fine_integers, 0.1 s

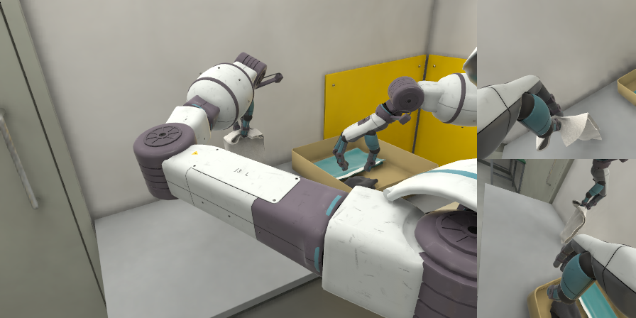R 656 -181 181, -1 0 -100, 71 70 0, 46, tips 21 25 153, 30 91 155, 6 91 154. L 929 71 274, 1 0 -100, -100 0 -1, 0, tips 15 -42 153, 31 -60 154, 7 -65 155. Base. Camera -85 524 704, 83 -35 -44, -42 -90 -8
65552,-18133,18142,-12079,-28910,-30,4552,2120,2512,15322,2969,9119,15468,581,9089,15410,92916,7132,27445,-22209,22187,-79,48,1455,-4181,15279,3056,-6002,15386,687,-6534,15525,0,0,0

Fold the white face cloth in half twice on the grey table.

65563,-18100,18161,-12080,-28914,-22,4541,2136,2459,15324,2965,9099,15466,585,9096,15405,90777,7129,24540,-22234,22191,-75,0,2548,-7776,13830,2808,-3990,14380,690,-5216,14852,8,-6,-3
